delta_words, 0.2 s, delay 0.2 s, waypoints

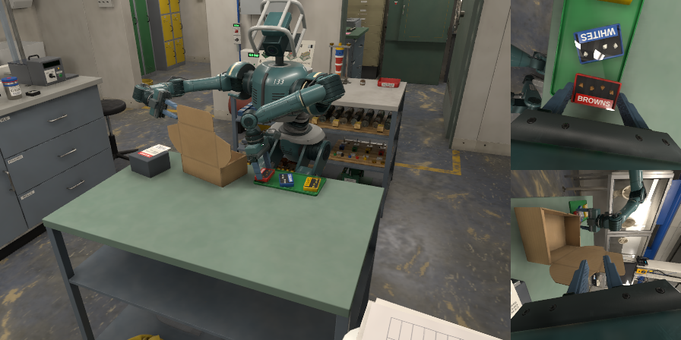R -324 479 1464, 79 24 -56, 34 -94 8, 28. L 15 667 1300, 22 97 -9, -41 1 -91, 79. Base. Camera 706, -1 45 89, 100 3 0

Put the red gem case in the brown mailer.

R up 15 near 10 tipaway 19 cw 7 tipright 22 L left 40 up 70 near 10 cw 24 close 9 B500500500
